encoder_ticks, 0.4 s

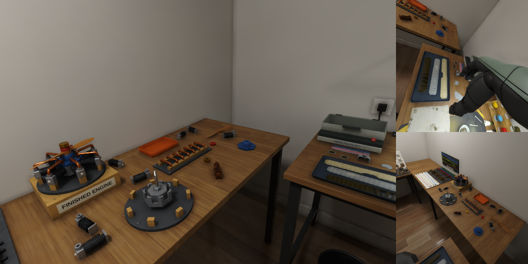R joints 59 -3 132 30 -103 -41, 364 -253 246, 0 0 -100, 100 -8 0, 89, tips 20 2 149, 31 110 150, 8 110 150, -14 48 80. Torso joints 765. Base. Camera 188 627 475, 85 -37 -38, -42 -91 -5
2717,2016,3545,2393,875,1586,89,20,2,149,31,110,150,8,110,150,-14,48,80,765,0,0,2048

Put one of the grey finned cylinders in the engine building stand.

2715,2015,3546,2392,876,1587,90,20,1,149,31,110,150,8,110,150,-14,49,80,766,3,0,2127
